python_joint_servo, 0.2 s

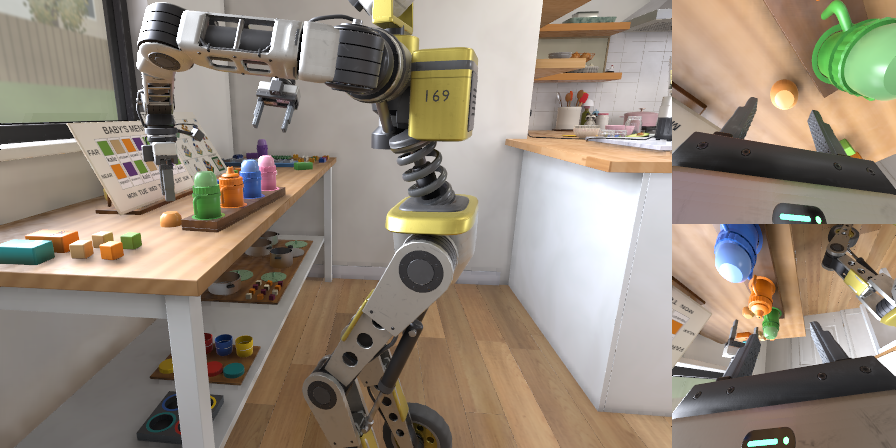R joints 98 57 -89 112 119 -67 127, 405 -117 1031, -1 59 -81, -97 -21 -14, 70. L joints 99 21 -118 70 108 -70 -87, 543 135 878, 0 0 -100, -76 65 0, 72. Torso joints 390. Base. Camera -187 886 1061, 36 -90 -26, -93 -37 0
right.servo_j([1.710, 0.996, -1.549, 1.946, 2.080, -1.174, 2.211])
right.gripper.move(0.070)
left.servo_j([1.730, 0.361, -2.063, 1.219, 1.877, -1.222, -1.518])
left.gripper.move(0.072)
torso.move(0.390)
base.move(0.000, 0.000, 0.000)

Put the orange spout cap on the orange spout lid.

left.servo_j([1.721, 0.360, -2.064, 1.215, 1.872, -1.216, -1.519])
